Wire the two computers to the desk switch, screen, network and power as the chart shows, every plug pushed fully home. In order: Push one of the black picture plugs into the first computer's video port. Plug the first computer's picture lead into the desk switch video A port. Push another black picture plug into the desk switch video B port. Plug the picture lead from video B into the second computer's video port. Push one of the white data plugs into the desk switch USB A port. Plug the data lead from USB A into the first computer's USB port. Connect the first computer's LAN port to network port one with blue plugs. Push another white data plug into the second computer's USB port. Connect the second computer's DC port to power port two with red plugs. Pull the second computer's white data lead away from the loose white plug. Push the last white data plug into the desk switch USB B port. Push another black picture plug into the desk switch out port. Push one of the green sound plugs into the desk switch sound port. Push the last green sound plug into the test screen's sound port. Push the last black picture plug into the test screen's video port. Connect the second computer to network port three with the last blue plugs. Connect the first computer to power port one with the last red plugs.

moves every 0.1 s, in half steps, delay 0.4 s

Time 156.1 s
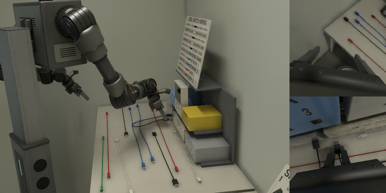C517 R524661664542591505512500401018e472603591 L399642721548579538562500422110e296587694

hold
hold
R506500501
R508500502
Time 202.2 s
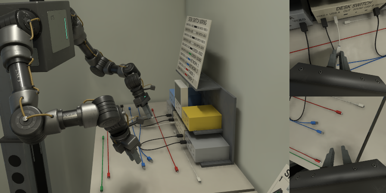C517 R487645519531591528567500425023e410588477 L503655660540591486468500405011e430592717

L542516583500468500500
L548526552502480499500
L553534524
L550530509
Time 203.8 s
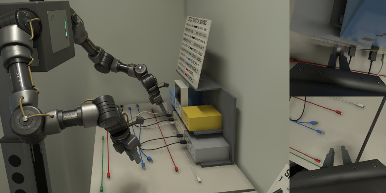C517 R487646519531591528567500425023e410588477 L524663694542591505512500401011e436588718

L524500503
L527500503
L525502505
hold
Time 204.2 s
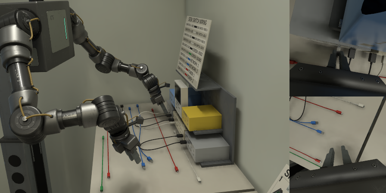C517 R486645519531591528567500425023e410588477 L526663694541591505511500401011e438588717

L514500500
L507500500
hold
L506500501
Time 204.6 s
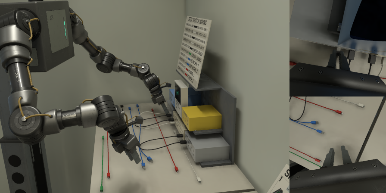C517 R486645519531591528567500425023e410588477 L527663694540591505511500401011e440588715

hold
hold
hold
R505502507500512500506e498498497 L506500501499500498512
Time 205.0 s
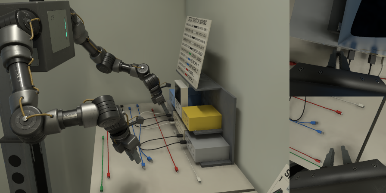C517 R487645519531591528567500425023e410588477 L527663694541591505512500401011e439588716

R505504514500524500500e495498496 L504500499
R505506518500532500500e493506505 L503500501
R504506519500534500500
R502506520500536500500
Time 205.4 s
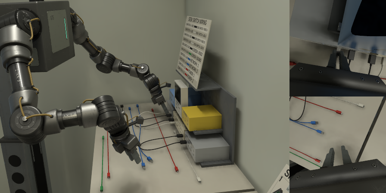C517 R487645519531591528566500425023e410588476 L527663694541591505512500401011e439588716

R503504522500536500500 L494498499
R504506524500538500500 L479486498
R506506523499540498500 L459470497
R505506521499540498500 L443456498502498499500e460494537
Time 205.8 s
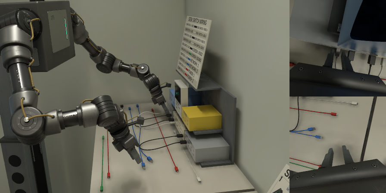C517 R488647523536591521549500413029e409589478 L527663694542591505512500401023e439588716

R504506524500540500500 L435452504500494500508e457492539
R504506527500540500500 L437466524500480500500e456494535
R506508530500540500500 L444484549500468500500
R508508536500540500500 L451500563500460500500
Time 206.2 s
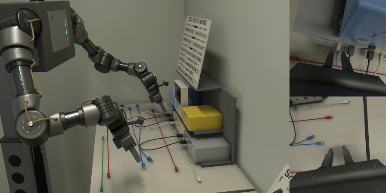C517 R489648527541591510524500403029e409594484 L522659694542591505512500401023e436588719

R510508539500540500500 L458506570500458500500
R510510546500542500500 L460508569498456501500
R510512549500542500500 L462504568501456502500
R510512554499540498500 L462502568501456502500
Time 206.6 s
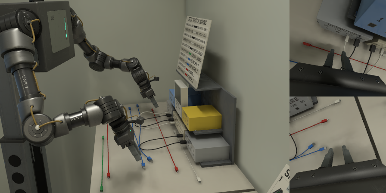C517 R489649532542591499497500400029e410600493 L510653699541590511526500404023e427587725

R511512555499540498500 L462502568500458500500
R513510554500540500500 L461504566500458500500
R511512555500540500500 L462502568500458500500
R513512557500540500500 L462502568501458502500
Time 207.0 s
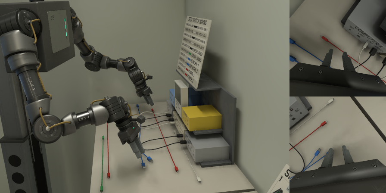C517 R491651542540591488469501405029e413604506 L502654713536591523553500415031e419587728

R513514557500540500500 L462502568501456502500e486502500
R513518557500538500500 L462506565501458502500e487502499
R512522560500538500500 L462508565500458500500e487502499
R512526560500536500500 L461514566500458500500
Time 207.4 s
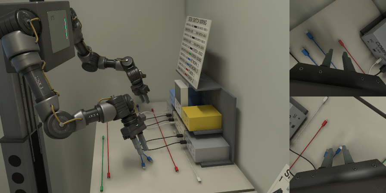C517 R494654553535591477444500417029e419605515 L494655726528591531575499434031e414588729

R510522554500532500500 L464518564502458499500
R505514533500520500500 L466522557503460501500
L472518548501466502500
L483510529500480500500
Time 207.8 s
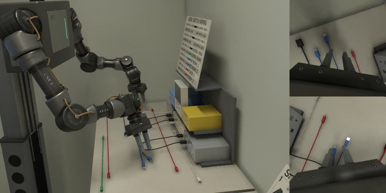C517 R496658564527591468424500435029e429602526 L487656739518591538591500458031e411588729

hold
R500500500
hold
L500500500
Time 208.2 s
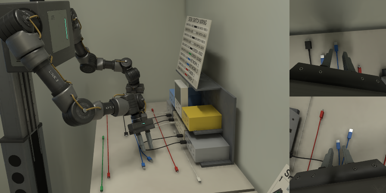C517 R497660570523591464417499445029e434600534 L481660750507591541598500483031e410589728

hold
R501502497500502500497 L500502500
R502514496500510500500 L501514504500498500500
R504526492500518500500 L501530509500496500500
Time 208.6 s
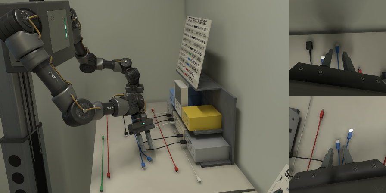C517 R497660570523591465417500444029e433600534 L480660751507591542599500484031e409589728

R507536493500518500500 L501538512500496500500
R505538494502514499500 L501538509500496500500
R502536496502508499500 L501532504
R499530498 L500528500
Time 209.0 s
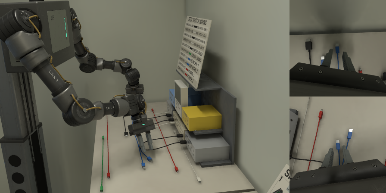C517 R497662569522591464415500448026e434600535 L480662751507591542599500484031e409589729

R500518500 L499516498
R500508500500500500500
hold
R500500500500500500474 L500502500500500500469
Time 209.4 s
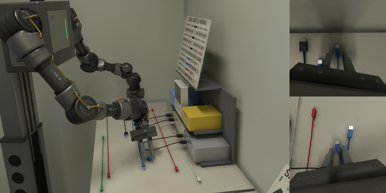C517 R498669568519591463410500455026e436599536 L480669753505591542599500487031e411588729

hold
hold
hold
hold
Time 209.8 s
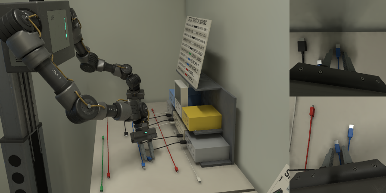C517 R498671568519591462410500456026e437598537 L480671753506591542599500487031e411588729

hold
R500498500 L500500500
R498486504 L499486496
R495470511 L498472489e494500502
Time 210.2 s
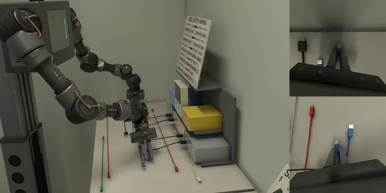C517 R498671568519591463410500456012e437598537 L480671752506591542599500487013e411588729

R491460518 L497460478
R485460525 L495460472
R483462531 L494460463
R485464535 L494464463
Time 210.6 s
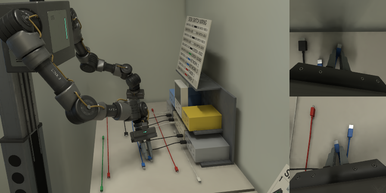C517 R498669569519591463410500455012e437599537 L480669752506591542599500487013e411588729

R490476524 L496476476
L499490491
hold
hold
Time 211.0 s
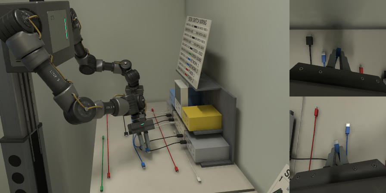C517 R495661574519591463411500455012e434600539 L479661746506591542599500487013e409591726

hold
L510494483500516500500
L522488468500530500500
L529484458500538500500
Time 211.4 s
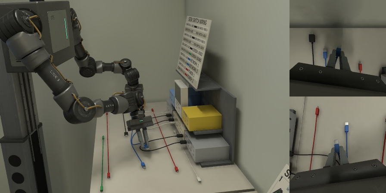C517 R494659576519591462410500455012e433600540 L479659744506591542599500487013e409594722

L529486458500540500500e506482520
L531488457500540500500
L530492460500540500500
L529494458497540499500
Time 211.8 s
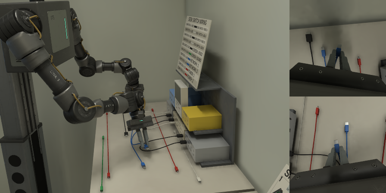C517 R494659576519591462410500455012e433600540 L482658740511591541597500474013e409593723

L529496458499538498500
L531496457499538498500
L531498457500540500500
L531498457500540500500
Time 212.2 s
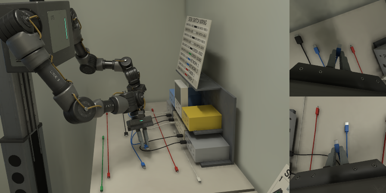C517 R495659576519591462410500455012e433600540 L488656732521590537586501449013e410590727

L531500457500540500500
L529500458500538500500
L531500457500540500500
L531500457497538499500
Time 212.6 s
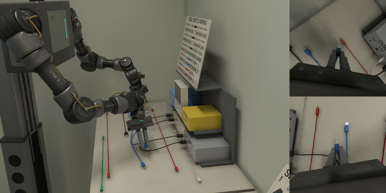C517 R494659576519591463410500455012e433600540 L494655723530591530569500428013e412587730

L531500457497540499500
L532500458500540500500
L532502458500538500500
L543510461500536500500
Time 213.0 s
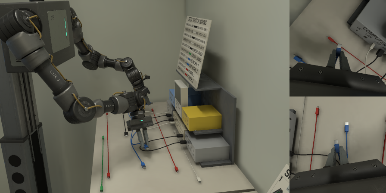C517 R494659576519591462410500455012e433600540 L500655715537591521548501412013e415585731

L551520468500532500500
L552530481500520500500
L550532495
L546526503
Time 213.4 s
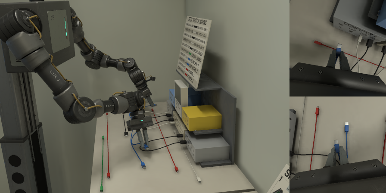C517 R494659576519591462410500455012e433600540 L506656707541591510524500403013e420584731

L538516506
L521506502
hold
hold
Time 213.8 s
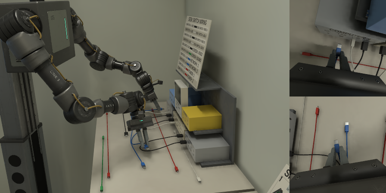C517 R495659576519591463410500455012e433600540 L517662704542591505512500401013e428586726

hold
L500500500
hold
L504502499
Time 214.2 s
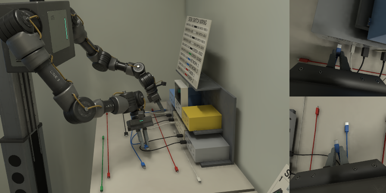C517 R495659576519591463410500455012e433600540 L521663705542591505512500401013e432586723

L507502500
L512502499
L516500499
L520500501
L524500503
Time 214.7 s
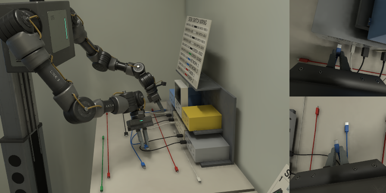C517 R495659576519591463410500455012e433600540 L521663705542591505512500401013e432586723

L527500503
L529500504
L527500503
L521500502501500497500
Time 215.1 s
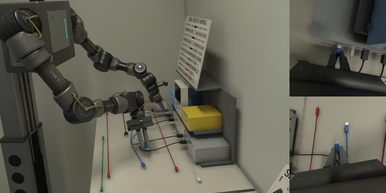C517 R494659576519591463410500455012e433600540 L524663705542591505512500401013e434586721

L513500501
L507500500e497496507
hold
L506500498
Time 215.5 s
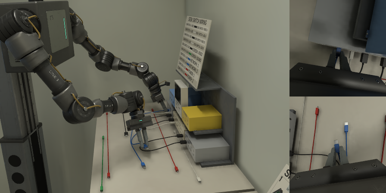C517 R494659576519591463411500455012e433600541 L526663705540591505512500401013e438586719

L506500501
hold
hold
L504500499499500498512
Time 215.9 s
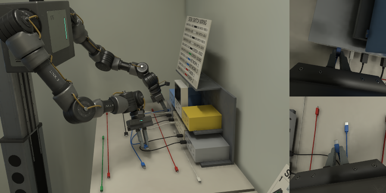C517 R494659576519591462410500455012e433600540 L526663705541591505512501401013e437585720

hold
L502500499
hold
hold
L496496501
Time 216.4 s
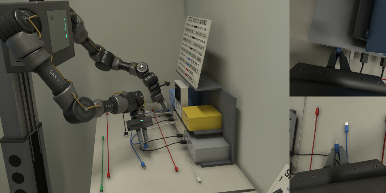C517 R494659576519591463410500456012e433600540 L526663705542591505512500401013e437585721

L479484498
L461470496
L443456495
L432450493
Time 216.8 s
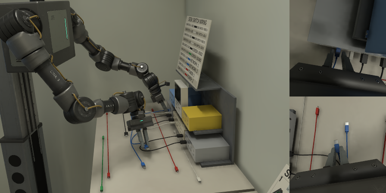C517 R495659576519591462410500456012e433600540 L526664705542591505512500401025e437586721

L424450492
L418456491
L421464491
L431470492
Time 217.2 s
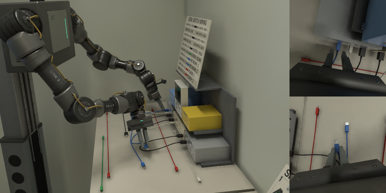C517 R495659576519591462410500455012e433600540 L520658704542591505512500401025e431585725

L455482495
hold
hold
hold
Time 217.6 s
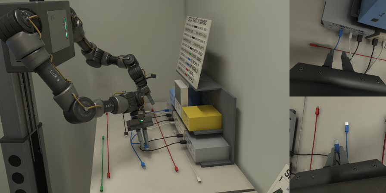C517 R494659576519591463410500455012e433600540 L504649703542590505512500401025e420582733

L500500500
L499500498
L501500497 B500500501
R499500503 L502500496 B500500502
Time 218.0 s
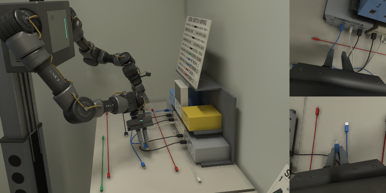C517 R494659576519591463410500455012e433600540 L499647702542590505512500401025e417580735

R501500504 B500500504
R502500506 L503500498500502500500 B500500505
R502498506500498500500 L504500495 B500500507
R502498506 L506500491500502500500 B500500508
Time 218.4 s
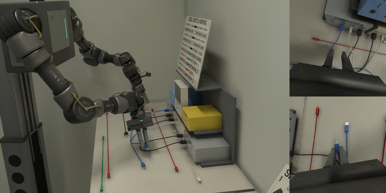C517 R494659576519591463410500455012e433600540 L499647702542591505512500401025e417580735

R501500504 L506498488500502500500 B500500509
R501500504 L510498486500504500500 B500500510
R501500504500498500500 L513500484 B500500512
R501500504 L515500483500504500500 B500500513
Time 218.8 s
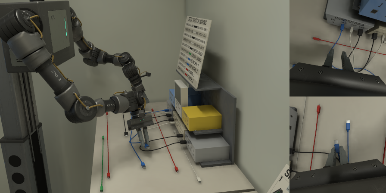C517 R495659578519591463411500454012e435600542 L498647703542591505512500401025e416581735

R501500504 L515500480500504500500 B500500514
R501500504 L517500479500506500500 B500500515
R501498504 L519500475500506500500 B500500516
R501500504500498500500 L522498472500506500500 B500500517
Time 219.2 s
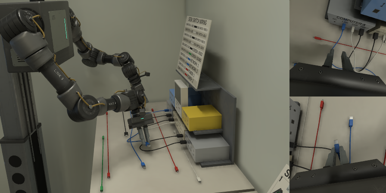C517 R496659583521591464413500451012e437600544 L497647704542591505513500401025e414582735

R501500504 L523500470500506500500 B500500518
R501500504 L524500469500506500500 B500500519
R501498504 L524500469500508500500 B500500520
R501498504 L526498467500508500500 B500500521
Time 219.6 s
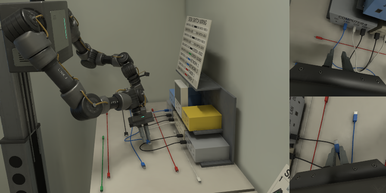C517 R497659589522591465415500447012e439599548 L496647705542591506514500401025e412584734

R499500503500498500500 L527500465500508500500 B500500521
R498500504 L530500462500508500500 B500500522
R499500503 L532500461500510500500 B500500523
R501500504 L532498461500510500500 B500500524
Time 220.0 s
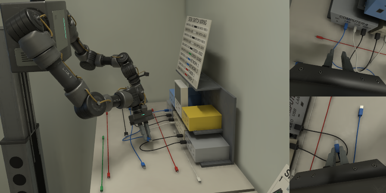C517 R497659597525591466419500441012e443599552 L496647705542591506515500401025e410586732

R501500504 L532498458500510500500e537504479 B500500525
L534500457500510500500e537504479 B500500525
L534500457500510500500e537504477 B500500525
R500500500 L536498453500510500500e538506474 B500500525
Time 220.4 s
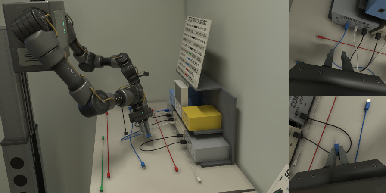C517 R497659605527591468423500436012e446599557 L495647706542591506515500401025e409588730

R498500501500498500500 L536498453500510500500 B500500526
L538500452500510500500 B500500526
R499500503 L537500455500510500500 B500500527
L536500453500510500500 B500500526
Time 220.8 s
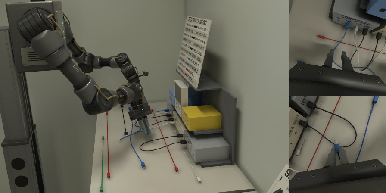C517 R497659614529591470428500430012e449599562 L495647707542591506515500401025e407589728

L538498452500512500500 B500500527
L539498451499512498500 B500500527
L540498453499510498500 B500500527
L538500452500510500500 B500500527
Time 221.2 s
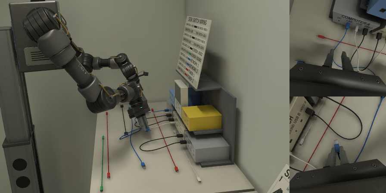C517 R495659624532591472434500425012e452599568 L495647707541591507516500401025e406590725

L539500451500512500500 B500500526
L538500452500512500500 B500500526
L539500451500510500500 B500500525
L538498449500510500500 B500500526
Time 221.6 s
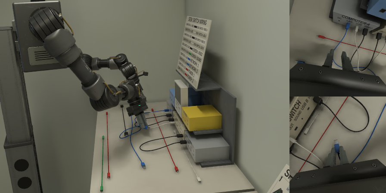C517 R494659633534591475440500420012e454599574 L495647707542591506516500401025e404590722

R501498497 L538498452500510500500 B500500525
L535498456500510500500 B500500524
R501500497 L536500453500512500500 B500500523
R501500497500502500500 L535500456502510499500 B500500523
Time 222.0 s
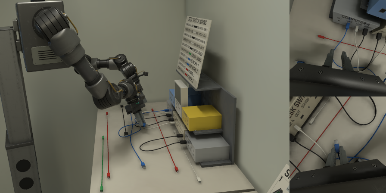C517 R491659642535591477446500416012e456599580 L495647707542591506515500401025e403590719

L534500455500510500500 B500500523
R501500497 L532498458500510500500 B500500522
R501500497 L533498460500510500500 B500500521
R502500496 L530500460500510500500 B500500520
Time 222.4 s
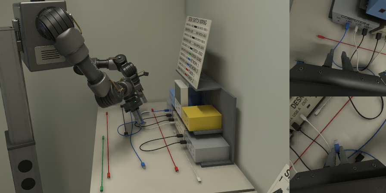C517 R488659649537591480452500412012e457599586 L495647706542591506515500401025e403589716

R502500496 L530498462500508500500 B500500519
R502500496 L530500462500508500500 B500500518
R502500496500502500500 L528500464500508500500 B500500517
R502498496 L526500467499508498500e525488487 B500500516
